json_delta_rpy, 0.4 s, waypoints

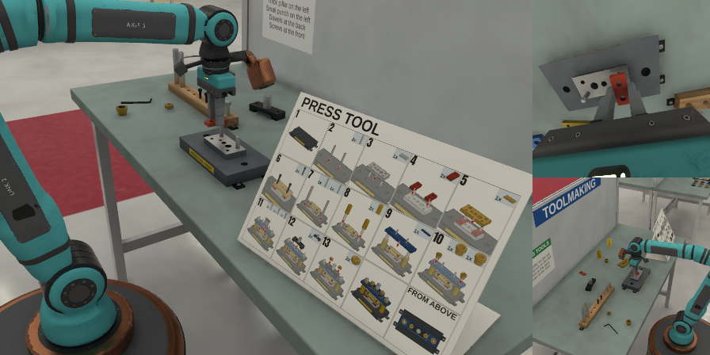R 426 -163 967, 0 0 -100, 40 92 0, 23. Base. Camera -460 -871 1418, 74 47 -48, 54 -84 3

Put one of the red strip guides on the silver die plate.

{"arm": {"position": {"x": 0.0, "y": 0.3, "z": -4.1}, "rotation": {"roll": 0.0, "pitch": 0.0, "yaw": -0.1}, "grip": 0.12}, "base": {"forward": -0.2, "left": -0.1, "turn_left": 0.0}}
